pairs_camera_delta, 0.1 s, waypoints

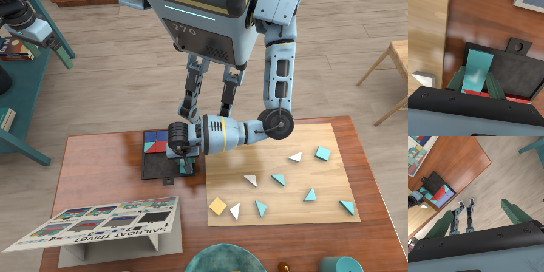R -438 -225 698, 3 45 89, -91 -35 21, 110. L -72 96 952, 4 46 89, -100 8 0, 47. Camera 918, -2 -45 -89

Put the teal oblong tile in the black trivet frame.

R: position x=+0 y=+0 z=+0 | L: position x=+0 y=+0 z=+0 rotation rx=+0.0 ry=-0.4 rz=+0.2 grip=+12
